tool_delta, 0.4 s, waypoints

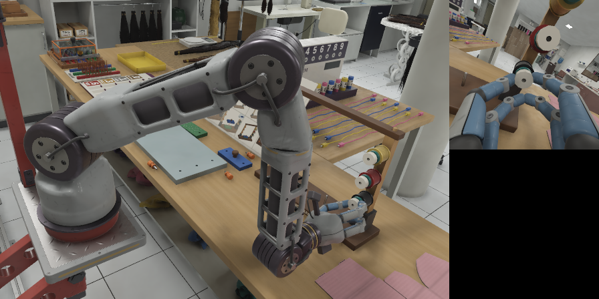R 354 543 670, 82 1 58, 50 -49 -71, 20, tips 17 -18 146, 18 18 147, -18 5 142, -18 -5 142. Base. Camera 648, 4 51 86, 100 -8 0

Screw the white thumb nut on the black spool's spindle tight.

R500497499500500526485t501529485i499460477m500476484r500524484 B500500500
